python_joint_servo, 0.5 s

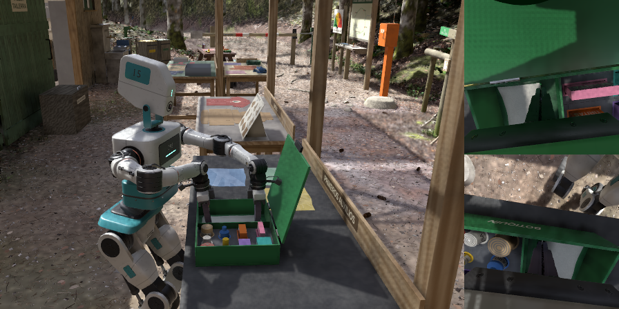R joints 102 43 -105 127 -95 75 62, 382 -133 32, 14 5 -99, -38 93 0, 2. L joints 89 -15 -91 30 -91 89 -113, 573 -55 32, 1 1 -100, 38 -93 0, 2. Torso joints 273. Base. Camera 979 -1626 903, -30 90 -33, 95 32 1
right.servo_j([1.774, 0.746, -1.827, 2.210, -1.659, 1.317, 1.085])
right.gripper.move(0.002)
left.servo_j([1.560, -0.261, -1.581, 0.528, -1.583, 1.555, -1.966])
left.gripper.move(0.002)
torso.move(0.273)
base.move(0.000, 0.000, 0.000)

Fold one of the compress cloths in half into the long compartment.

right.servo_j([1.773, 0.748, -1.829, 2.215, -1.662, 1.317, 1.088])
right.gripper.move(0.023)
left.servo_j([1.559, -0.264, -1.582, 0.516, -1.584, 1.554, -1.974])
left.gripper.move(0.024)
